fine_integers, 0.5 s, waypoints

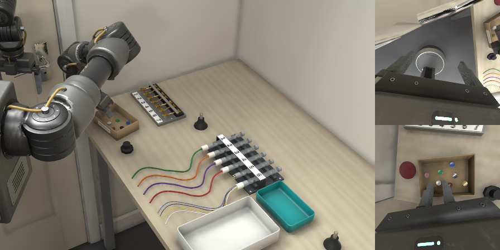R 642 -247 57, 36 -25 -90, -57 -82 0, 23. L 531 -7 219, 0 0 -100, 0 -100 0, 110. Camera -771 -594 1156, 78 4 -62, 7 -100 3
64200,-24662,5745,28020,-8841,6442,2260,53116,-719,21854,-31414,15,4,11000

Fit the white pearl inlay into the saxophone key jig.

65187,-25338,1375,28020,-8827,6430,2260,53110,-739,21860,-31415,15,-2,11000
